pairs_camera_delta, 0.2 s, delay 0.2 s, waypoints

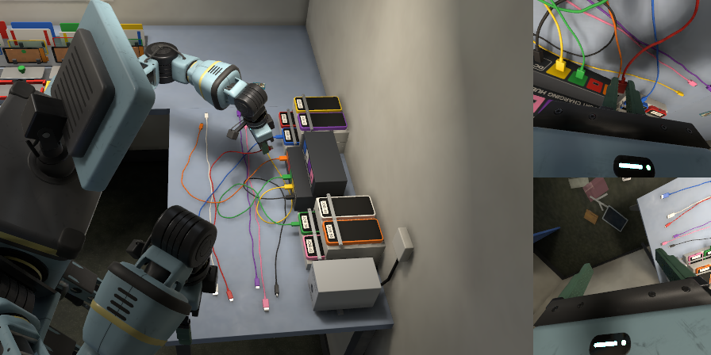R -130 222 868, -7 66 74, 7 -74 67, 110. L -9 -93 1542, 16 57 80, -40 -71 59, 15. Base. Camera 1184, 7 -66 -74

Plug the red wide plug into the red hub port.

R: position x=+0 y=+0 z=+0 rotation rx=-0.1 ry=-0.1 rz=+0.1 | L: position x=+35 y=+47 z=+9 rotation rx=-1.4 ry=+10.2 rz=+11.5 grip=-14 | base forward=+0 left=+0 turn_left=+0.0
